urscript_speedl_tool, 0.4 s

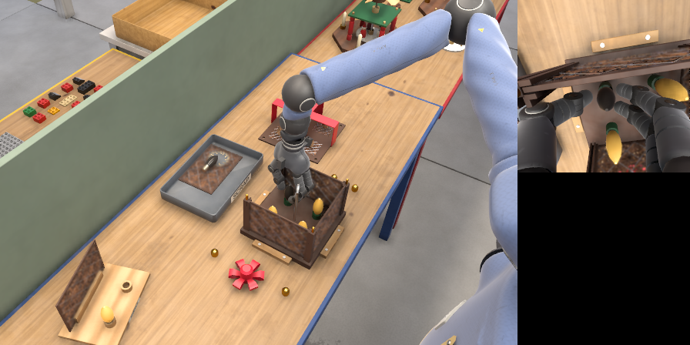R 112 1086 983, 0 100 0, 71 0 -70, 33, tips 0 -28 176, 15 27 178, -15 28 178. Base. Camera 1161, 2 72 70, 100 -2 0

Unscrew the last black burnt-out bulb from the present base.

speedl(in_tool([0.000, 0.001, 0.000, 0.00, 0.00, 0.00]), a=5)
rq_move(215)
set_thumb([0.000, 0.017, 0.001])
set_index([0.000, -0.018, 0.000])
set_middle([0.000, -0.019, 0.000])
set_base([0.000, 0.000, 0.000])
